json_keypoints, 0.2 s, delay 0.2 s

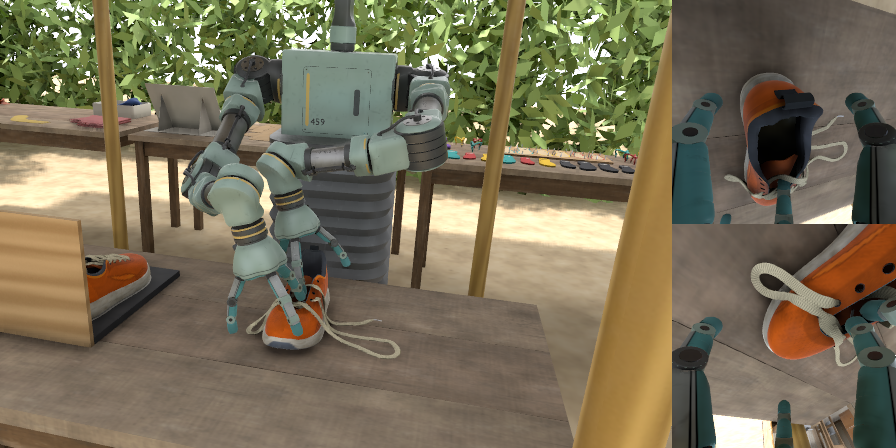R 587 -30 61, 0 30 -96, -16 94 29, 142, tips 0 -82 146, 71 41 147, -71 41 146. L 407 -1 68, 2 29 -96, -49 84 24, 142, tips 0 82 147, 71 -41 146, -71 -41 146. Base. Camera 1448 172 535, -94 -11 -32, -13 99 5
{"right": {"points": [586.8, -65.3, 175.5, 599.7, -106.3, 37.2, 573.8, 46.6, 84.5], "thumb": [0.0, -82.1, 146.3], "index": [71.2, 40.8, 146.8], "middle": [-70.9, 41.3, 146.4]}, "left": {"points": [403.9, -35.5, 183.1, 366.9, 66.9, 87.7, 446.3, -68.9, 48.7], "thumb": [0.0, 82.1, 146.6], "index": [70.9, -41.0, 146.3], "middle": [-71.0, -41.2, 146.2]}, "base": [0.0, 0.0, 0.000]}

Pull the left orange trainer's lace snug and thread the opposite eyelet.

{"right": {"points": [591.8, -63.2, 162.0, 604.8, -104.3, 23.7, 578.9, 48.6, 70.8], "thumb": [0.0, -82.8, 146.1], "index": [71.1, 40.7, 146.8], "middle": [-71.4, 40.8, 146.8]}, "left": {"points": [404.3, -33.3, 169.4, 367.3, 69.0, 73.9, 446.8, -66.8, 35.1], "thumb": [0.0, 82.0, 146.6], "index": [70.8, -40.8, 146.3], "middle": [-70.9, -40.9, 146.1]}}
